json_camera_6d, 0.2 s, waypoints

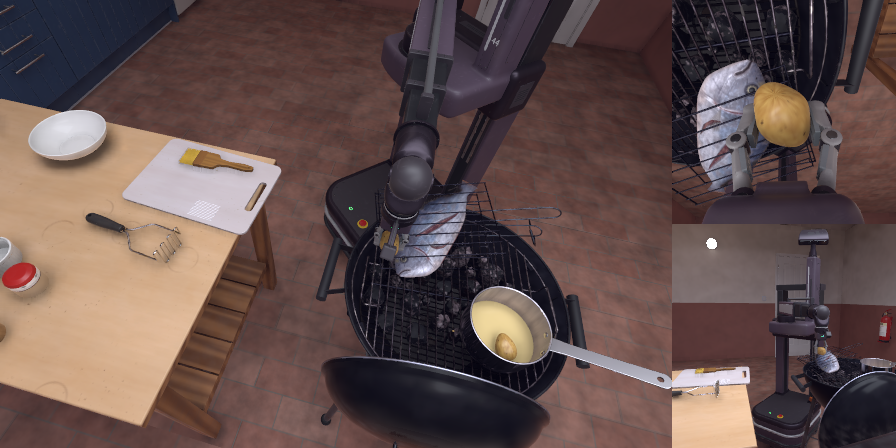R 112 40 758, -6 59 80, -97 -24 10, 37. Camera 849, 6 -59 -81
{"arm": {"position": [0.112, 0.040, 0.758], "rotation": [-0.251, 0.770, -0.586, -0.966, -0.238, 0.102], "gripper": 0.037}}

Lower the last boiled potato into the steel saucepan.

{"arm": {"position": [0.202, 0.079, 0.736], "rotation": [-0.075, 0.799, -0.596, -0.995, -0.095, -0.002], "gripper": 0.036}}
